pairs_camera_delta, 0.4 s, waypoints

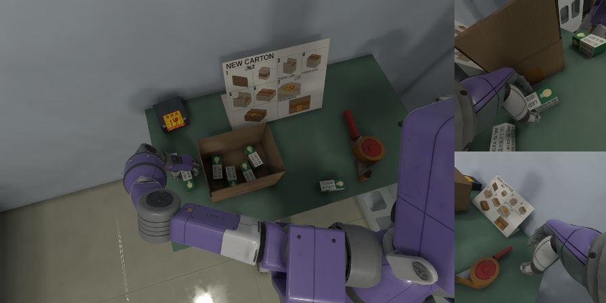R 653 -105 774, -12 18 98, -55 -83 8, 44, tips 15 17 125, 21 76 126, 4 76 126, -12 76 122. L -161 93 979, -1 48 88, -94 29 -17, 51, tips 15 -16 124, 21 -82 126, 4 -81 126, -12 -81 121. Base. Camera 987, 0 -35 -94

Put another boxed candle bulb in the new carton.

R: position x=+0 y=+0 z=+0 grip=+1 thumb thumb_x=+0 thumb_y=+0 thumb_z=+0 middle middle_x=+0 middle_y=+0 middle_z=+0 ring ring_x=+0 ring_y=+0 ring_z=+0 | L: position x=+0 y=+4 z=+9 rotation rx=+0.2 ry=+0.0 rz=+0.0 grip=+1 thumb thumb_x=+0 thumb_y=+2 thumb_z=+0 index index_x=+0 index_y=+1 index_z=+0 middle middle_x=+0 middle_y=+1 middle_z=+0 ring ring_x=+0 ring_y=+0 ring_z=+0 | base forward=+0 left=+0 turn_left=+0.0
